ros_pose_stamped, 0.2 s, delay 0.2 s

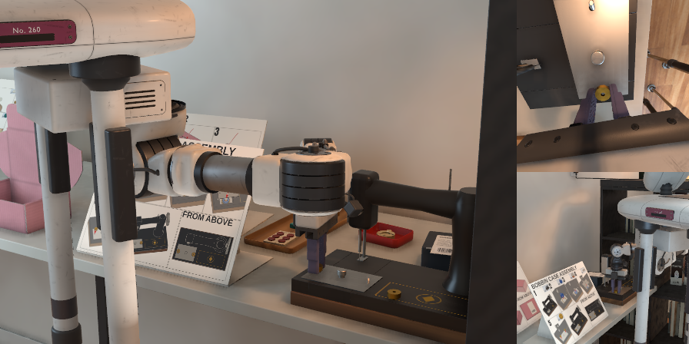R 564 -58 922, 0 -1 -100, -84 -54 0, 24. Base. Camera -306 -1258 1505, 50 82 -26, 85 -52 0
pose: {position: {x: 0.5636, y: -0.0580, z: 0.9224}, orientation: {x: 0.878, y: -0.479, z: 0.003, w: 0.002}}
gripper: {position: 0.0236}
base: {forward: 0.0000, left: 0.0000, turn_left: 0.000}

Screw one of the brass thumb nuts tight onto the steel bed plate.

pose: {position: {x: 0.5629, y: -0.0575, z: 0.9224}, orientation: {x: 0.882, y: -0.471, z: 0.003, w: 0.002}}
gripper: {position: 0.0344}
base: {forward: -0.0001, left: 0.0000, turn_left: 0.000}
